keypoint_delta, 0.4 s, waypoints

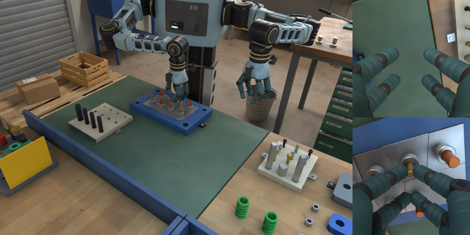R 9 616 1022, 0 100 0, 60 0 -80, 4, tips 19 -11 131, 19 9 131, -19 6 130, -19 -7 130. L 263 503 848, 0 100 0, 59 0 -81, 27, tips 18 21 131, 19 -22 131, -19 -21 131, -19 21 131. Base. Camera 1570, 0 57 82, 100 -1 0

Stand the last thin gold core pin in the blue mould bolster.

R501492500501500496495500504t500500499i500499499m500500499r500501499 L500500501503500494498500502t500500500i500500500m500501500r500500500 B500500500
